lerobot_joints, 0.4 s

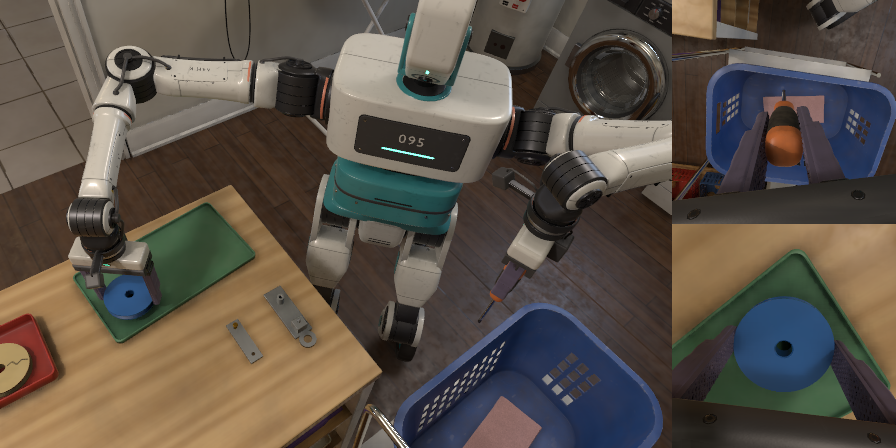R joints 111 78 -123 92 -85 77 4, 420 -491 35, 0 1 -100, 15 -99 -1, 99. L joints 144 45 -116 113 -52 91 125, 360 201 274, 0 1 -100, -91 42 0, 29. Torso joints 334. Base. Camera 868 -59 999, -61 -5 -79, -19 98 9
{"right_j1.pos": 111.4, "right_j2.pos": 77.6, "right_j3.pos": -123.4, "right_j4.pos": 92.4, "right_j5.pos": -85.2, "right_j6.pos": 77.4, "right_j7.pos": 4.5, "right_grip.pos": 78, "left_j1.pos": 143.6, "left_j2.pos": 45.4, "left_j3.pos": -116.1, "left_j4.pos": 113.5, "left_j5.pos": -52.1, "left_j6.pos": 90.8, "left_j7.pos": 124.8, "left_grip.pos": 23, "t1.pos": 334.1, "forward.pos": 0.0, "left.pos": 0.0, "turn_left.pos": 0.0}

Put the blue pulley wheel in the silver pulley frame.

{"right_j1.pos": 113.7, "right_j2.pos": 74.1, "right_j3.pos": -119.0, "right_j4.pos": 98.5, "right_j5.pos": -84.0, "right_j6.pos": 83.3, "right_j7.pos": 11.9, "right_grip.pos": 70, "left_j1.pos": 143.6, "left_j2.pos": 45.4, "left_j3.pos": -116.1, "left_j4.pos": 113.5, "left_j5.pos": -52.1, "left_j6.pos": 90.8, "left_j7.pos": 124.8, "left_grip.pos": 0, "t1.pos": 334.2, "forward.pos": 0.0, "left.pos": 0.0, "turn_left.pos": 0.0}
